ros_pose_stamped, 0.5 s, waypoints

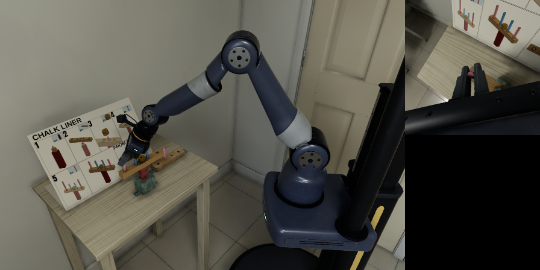R 673 -42 179, 59 8 -80, 13 -99 0, 9. Base. Camera 333 759 813, 6 -84 -54, -100 -7 0
pose: {position: {x: 0.6728, y: -0.0424, z: 0.1790}, orientation: {x: -0.948, y: -0.061, z: -0.312, w: 0.021}}
gripper: {position: 0.0087}
base: {forward: 0.0000, left: 0.0000, turn_left: 0.000}

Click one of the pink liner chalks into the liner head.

pose: {position: {x: 0.6737, y: -0.0434, z: 0.1805}, orientation: {x: -0.948, y: -0.057, z: -0.311, w: 0.018}}
gripper: {position: 0.0000}
base: {forward: 0.0001, left: 0.0004, turn_left: 0.000}
